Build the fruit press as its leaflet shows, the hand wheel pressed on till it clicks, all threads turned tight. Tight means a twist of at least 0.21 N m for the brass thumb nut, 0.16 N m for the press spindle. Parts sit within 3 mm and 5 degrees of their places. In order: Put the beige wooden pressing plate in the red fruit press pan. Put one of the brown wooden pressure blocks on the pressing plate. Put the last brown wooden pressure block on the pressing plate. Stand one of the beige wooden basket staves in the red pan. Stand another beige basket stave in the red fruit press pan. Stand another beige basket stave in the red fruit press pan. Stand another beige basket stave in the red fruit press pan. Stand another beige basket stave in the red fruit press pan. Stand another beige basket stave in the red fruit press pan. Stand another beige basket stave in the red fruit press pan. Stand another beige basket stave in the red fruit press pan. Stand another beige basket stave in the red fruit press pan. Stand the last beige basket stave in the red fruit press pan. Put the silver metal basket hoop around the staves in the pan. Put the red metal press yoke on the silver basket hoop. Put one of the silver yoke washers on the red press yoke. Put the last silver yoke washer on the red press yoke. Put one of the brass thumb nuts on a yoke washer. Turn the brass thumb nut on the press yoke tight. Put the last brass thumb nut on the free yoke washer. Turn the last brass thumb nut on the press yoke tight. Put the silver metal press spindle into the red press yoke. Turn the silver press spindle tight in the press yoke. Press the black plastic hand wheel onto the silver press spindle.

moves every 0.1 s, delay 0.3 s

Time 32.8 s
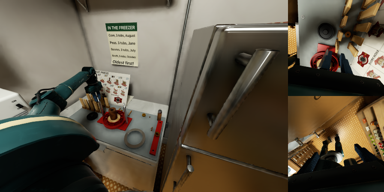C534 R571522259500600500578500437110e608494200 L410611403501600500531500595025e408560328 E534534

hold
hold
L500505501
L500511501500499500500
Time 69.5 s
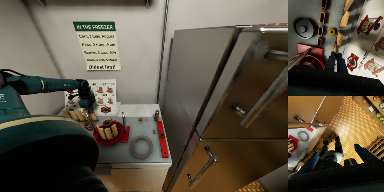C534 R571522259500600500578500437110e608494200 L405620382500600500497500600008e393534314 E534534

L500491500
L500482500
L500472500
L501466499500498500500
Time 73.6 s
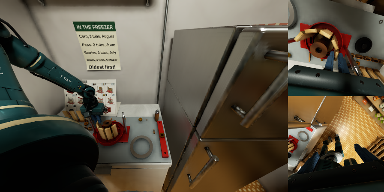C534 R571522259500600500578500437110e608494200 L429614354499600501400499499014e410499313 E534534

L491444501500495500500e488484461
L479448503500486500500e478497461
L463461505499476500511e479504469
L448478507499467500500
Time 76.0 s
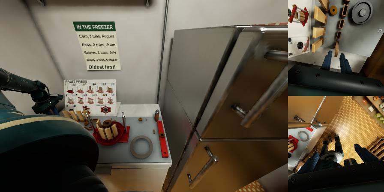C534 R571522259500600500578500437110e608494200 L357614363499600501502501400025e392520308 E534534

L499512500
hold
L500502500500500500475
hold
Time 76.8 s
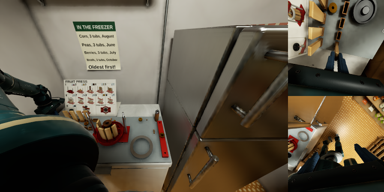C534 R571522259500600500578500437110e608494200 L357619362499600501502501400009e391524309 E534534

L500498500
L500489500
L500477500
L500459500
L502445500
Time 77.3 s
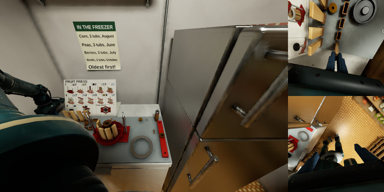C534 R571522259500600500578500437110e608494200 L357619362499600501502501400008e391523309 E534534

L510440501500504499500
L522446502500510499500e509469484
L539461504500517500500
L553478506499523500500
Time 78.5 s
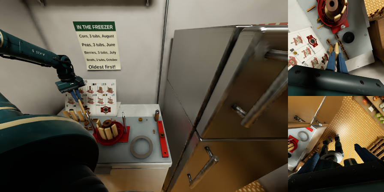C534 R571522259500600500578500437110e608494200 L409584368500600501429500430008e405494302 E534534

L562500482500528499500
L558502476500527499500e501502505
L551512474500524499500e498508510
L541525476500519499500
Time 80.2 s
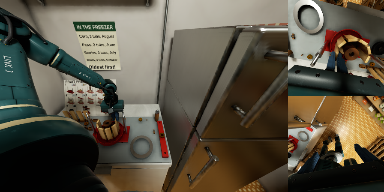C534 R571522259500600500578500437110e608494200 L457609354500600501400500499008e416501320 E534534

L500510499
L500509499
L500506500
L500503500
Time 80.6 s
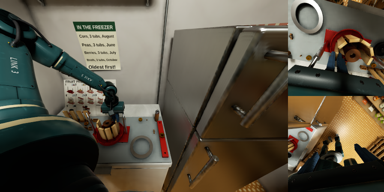C534 R571522259500600500578500437110e608494200 L457613354500600501400500499008e417503322 E534534

hold
hold
L500501500500500500510
L500501500500500500506
hold
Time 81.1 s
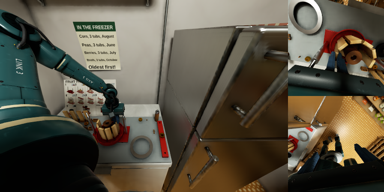C534 R571522259500600500578500437110e608494200 L457614354500600501400500499008e418503323 E534534

hold
L500494500
L500484500
L495477502500504500511
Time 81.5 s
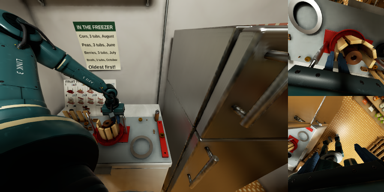C534 R571522259500600500578500437110e608494200 L457615354500600501400500499014e418503323 E534534

L485477507500511500500
L471483513500520500500
L456493520500531500500
L446500525500538500500
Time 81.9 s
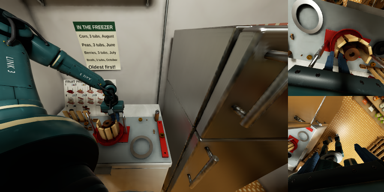C534 R571522259500600500578500437110e608494200 L455607355500600501400500504023e412501317 E534534

L442502526500542500500
L440502526500543501500
L439502527500544501500
L439502527500543501500
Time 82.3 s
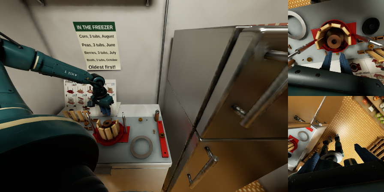C534 R571522259500600500578500437110e608494200 L435604363501600501413500549025e399510310 E534534

L439502527500542501500
L447505524501537501500
L459512518501529501500
L474518511501518502500
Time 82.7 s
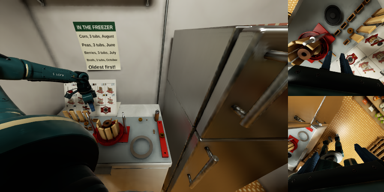C534 R571522259500600500578500437110e608494200 L412605373501600500454501589025e393518308 E534534

L488521506501508502500
L497517502500503501500
L499508501
L500502500
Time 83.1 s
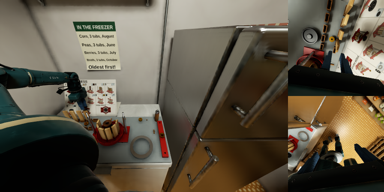C534 R571522259500600500578500437110e608494200 L394610381500600500496500600025e391528311 E534534

hold
hold
L500505500500499500500
L500511500
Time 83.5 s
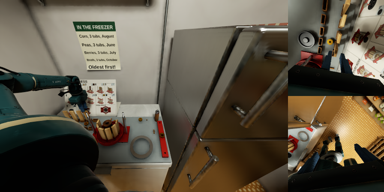C534 R571522259500600500578500437110e608494200 L393614382499600500499500600025e391531312 E534534

L500513500
L500512500500499500500
hold
L500502500501500500475
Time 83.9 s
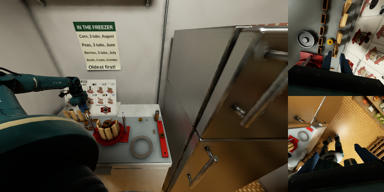C534 R571522259500600500578500437110e608494200 L393617381499600500498500600025e391533312 E534534

hold
L500500500500500500500
hold
hold
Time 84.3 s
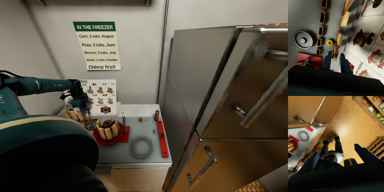C534 R571522259500600500578500437110e608494200 L393620381499600500497500600021e391534313 E534534

hold
L500498500
L500490500
L500479500
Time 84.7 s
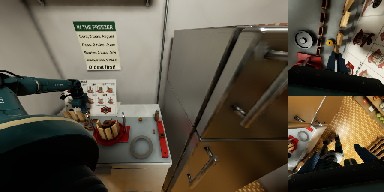C534 R571522259500600500578500437110e608494200 L393620381499600500497500600008e391534313 E534534

L501468499500499500500
L505464497500497500500
L515474492500490500500
L528489485500481499500
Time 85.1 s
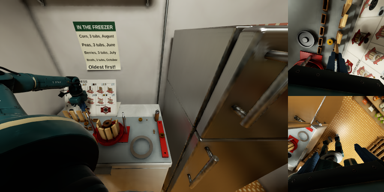C534 R571522259500600500578500437110e608494200 L393611381499600501496499600008e392529311 E534534

L541497478500471499500
L551499473500464500500
L555500471499462500500
L553500472499463499500e514477502
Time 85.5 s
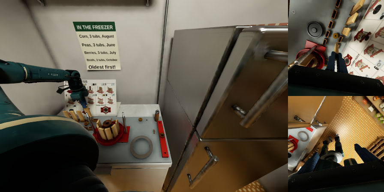C534 R571522259500600500578500437110e608494200 L405604375499600501469499595008e393518308 E534534

L543501478500469499500
L531502484500477499500
L516507491500488499500
L505512497500495500500
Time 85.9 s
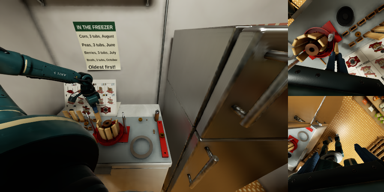C534 R571522259500600500578500437110e608494200 L427604364499600501425499567008e398508308 E534534

L501510500
L500503501500500500500
hold
hold
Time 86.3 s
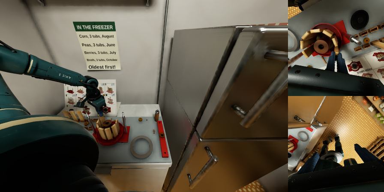C534 R571522259500600500578500437110e608494200 L431608361499600500418499557008e400508310 E534534

L500502500
L500504500
L500506500
L500507500
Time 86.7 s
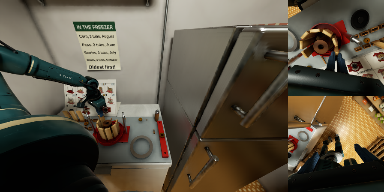C534 R571522259500600500578500437110e608494200 L431608362500600501418499557008e400509310 E534534

L500509500
L500510500
L500509500
L500506500
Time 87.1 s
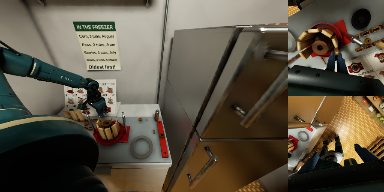C534 R571522259500600500578500437110e608494200 L431612362500600501418499557008e400510312 E534534

L500503500
hold
hold
L500500500500500500510
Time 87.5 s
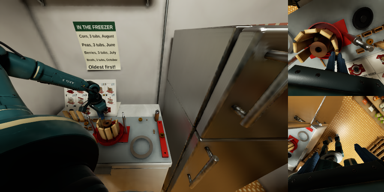C534 R571522259500600500578500437110e608494200 L431614362500600501418499558008e399512313 E534534

L500500500500500500506
hold
hold
L500495500
L500485500
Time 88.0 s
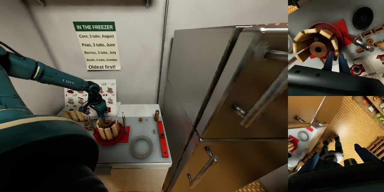C534 R571522259500600500578500437110e608494200 L431614362500600501418499557014e399512313 E534534

L495478502500503500500
L485476506500508500500
L471482512500515500511
L456493518500524500500
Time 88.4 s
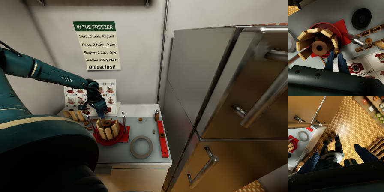C534 R571522259500600500578500437110e608494200 L430609362499600501419499559014e399509310 E534534

L446500521500529500500
L441502523500532500500
L441502523500533501500
L441502523500532501500
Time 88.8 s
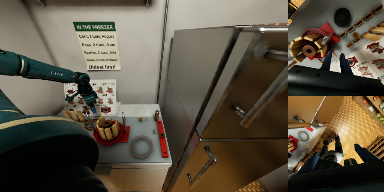C534 R571522259500600500578500437110e608494200 L413604369500600501442499582025e394512306 E534534

L448506521500528501500
L460514516500522501500
L475519511500514501500
L489522505500507501500
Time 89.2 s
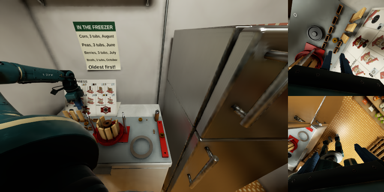C534 R571522259500600500578500437110e608494200 L390605377500600500480500598025e391521307 E534534

L497518501
L500508500
hold
hold
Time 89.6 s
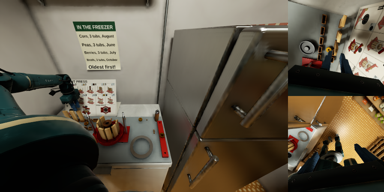C534 R571522259500600500578500437110e608494200 L381614381499600500498500600025e391533311 E534534

hold
L500505500
L500511500
L500514500500499500500
L500512500
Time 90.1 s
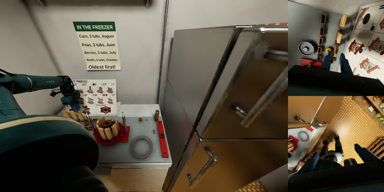C534 R571522259500600500578500437110e608494200 L381614381499600500498500600025e391533312 E534534

L500507500
L500502500500500500475
hold
hold
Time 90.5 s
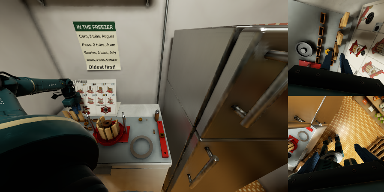C534 R571522259500600500578500437110e608494200 L381620381499600500497500600025e391536312 E534534

hold
hold
hold
L499498500
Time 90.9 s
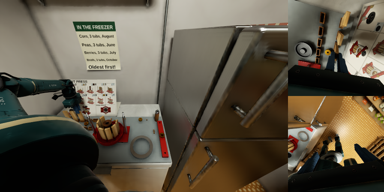C534 R571522259500600500578500437110e608494200 L381620381499600500497500600009e391536312 E534534

L499490500
L500479500
L503462500500501500500
L509451501500503500500
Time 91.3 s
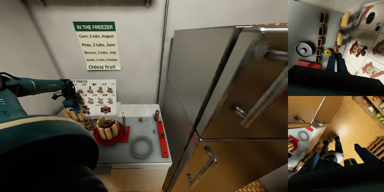C534 R571522259500600500578500437110e608494200 L381619381499600500497500600008e391536312 E534534

L523452502500507500500
L538462503500513499500
L550479505500517499500
L558492505499520500500
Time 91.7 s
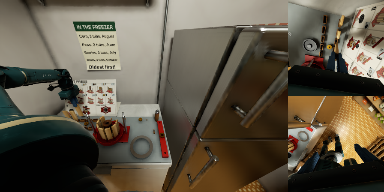C534 R571522259500600500578500437110e608494200 L386599382499600501503499600008e391525309 E534534

L561499501499521500500
L561500495500521499500e504507509
L559500487500522499500
L557500479500522500500
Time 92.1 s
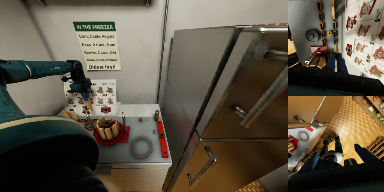C534 R571522259500600500578500437110e608494200 L410593383499600500532501595008e392526311 E534534

L555500472500522500500
L551502467500521499500
L546508466500519499500
L539515470499517499500
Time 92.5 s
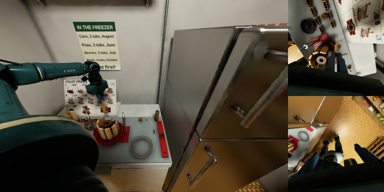C534 R571522259500600500578500437110e608494200 L436594375498600500561501579008e394528314 E534534

L526525480499511499500
L514531490499505499500
L506527496
L501517499500501500500
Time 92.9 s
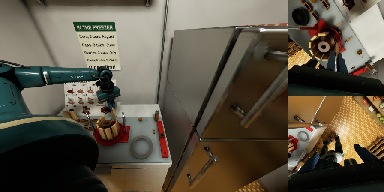C534 R571522259500600500578500437110e608494200 L453600363499600500579501562008e395530317 E534534

L500508500
hold
hold
hold
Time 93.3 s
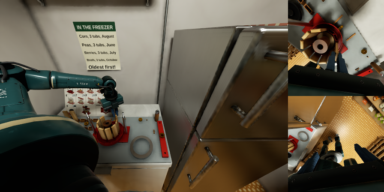C534 R571522259500600500578500437110e608494200 L454609361499600500580501560008e397530319 E534534

L500501500
L500503501501500500500
L500505501
L500507500
L500509500
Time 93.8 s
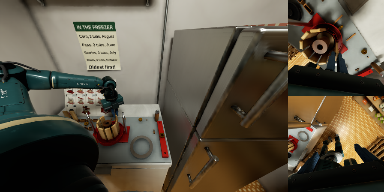C534 R571522259500600500578500437110e608494200 L454609361499600500580501560008e397530319 E534534

L500511500
L500509500
L500506500
hold
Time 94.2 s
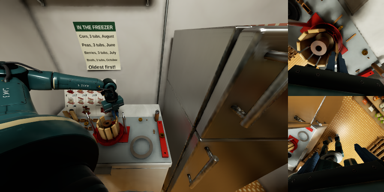C534 R571522259500600500578500437110e608494200 L454612362499600501580500560008e398530320 E534534

L500501500
hold
hold
L500500500500500500510
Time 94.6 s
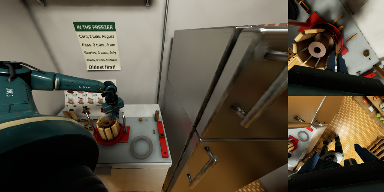C534 R571522259500600500578500437110e608494200 L454615362499600501580500560008e399530321 E534534

L500500500500500500506
hold
hold
L500498500
L500491500
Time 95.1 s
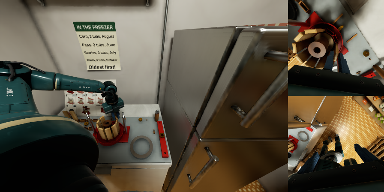C534 R571522259500600500578500437110e608494200 L454615362499600501580500560014e399530321 E534534

L499482500
L494476502500498500500e489512490
L488474502500496500500e488510488
L481478504500494500511e493485487
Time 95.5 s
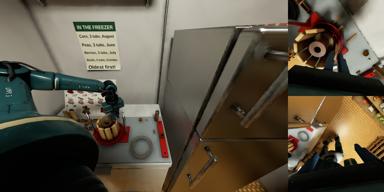C534 R571522259500600500578500437110e608494200 L454612362499600501580500560014e397531319 E534534

L468487507500490500500e497466485
L456494510500486500500
L447498512500483500500
L442500513499481500500
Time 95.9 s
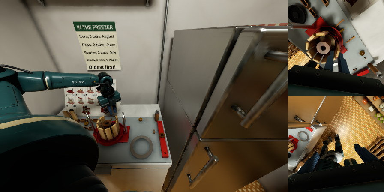C534 R571522259500600500578500437110e608494200 L449603363499600501577500564019e394530315 E534534

L440500514499481501500
L439500514500481501500
L440500514500481500500
L440500514500481500500
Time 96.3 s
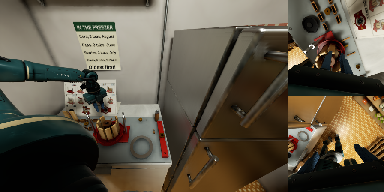C534 R571522259500600500578500437110e608494200 L427601368500600501558500581025e392518307 E534534

L441501514500481501500
L441501515500481501500
L444504513500482501500
L448508512500483501500
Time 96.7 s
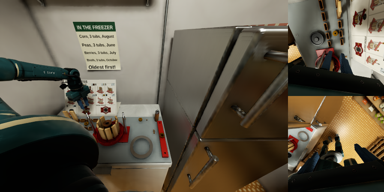C534 R571522259500600500578500437110e608494200 L397601375500600500528500596025e391519305 E534534

L461519509500488501500
L477530505500493500500
L491529503
L498520501500499501500
